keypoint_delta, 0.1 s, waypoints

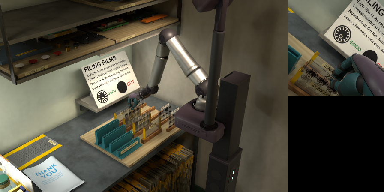R -79 1101 1856, -14 99 10, -79 -17 59, 0, tips 16 44 123, 22 54 125, 7 52 125, -10 43 56, -22 42 51. Camera 1275, 0 48 88, 100 0 0

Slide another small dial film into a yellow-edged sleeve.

R501529500500499500500499500t506537477i496478489m498481487r501499501l500500500
